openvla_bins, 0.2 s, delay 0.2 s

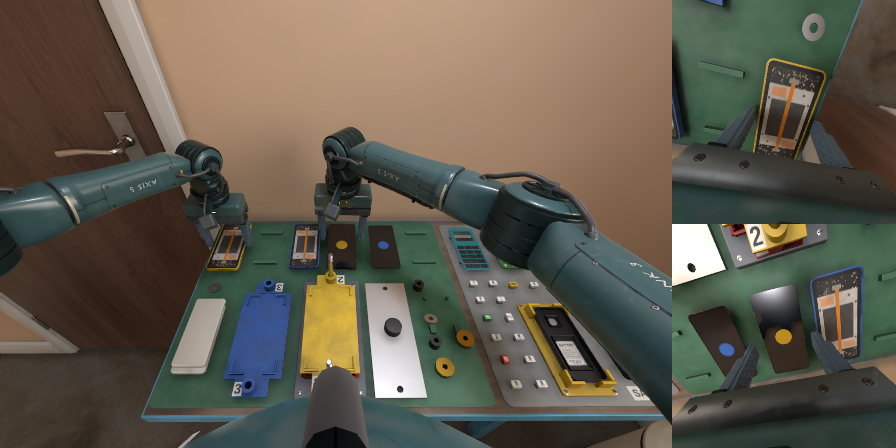R 13 21 647, -1 73 68, -100 -2 1, 73. L -244 38 659, 0 73 69, -100 0 0, 77. Base. Head 0 43. Camera 504, 0 -73 -68

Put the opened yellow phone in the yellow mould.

128 128 128 128 128 128 170 128 128 128 128 128 128 179 128 128 128 128 128
